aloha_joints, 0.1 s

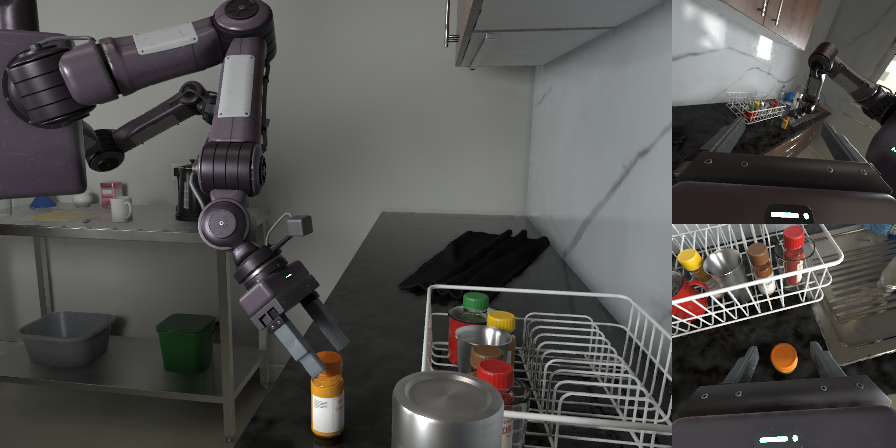R joints 110 13 126 120 29 -41 25, 306 -612 110, 38 -55 -74, -82 -57 0, 74. L joints 52 41 -30 96 -65 41 -114, 498 34 409, -12 -99 -7, -97 10 24, 110. Torso joints 811. Camera -61 -1167 404, 56 81 -19, 82 -57 0
[0.904, 0.716, -0.532, 1.673, -1.129, 0.717, -1.997, 1.00, 1.925, 0.233, 2.206, 2.101, 0.500, -0.711, 0.439, 0.67, 0.811]

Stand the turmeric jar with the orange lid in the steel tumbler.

[0.904, 0.716, -0.532, 1.673, -1.129, 0.717, -1.997, 1.00, 1.926, 0.231, 2.207, 2.101, 0.499, -0.709, 0.440, 0.31, 0.811]
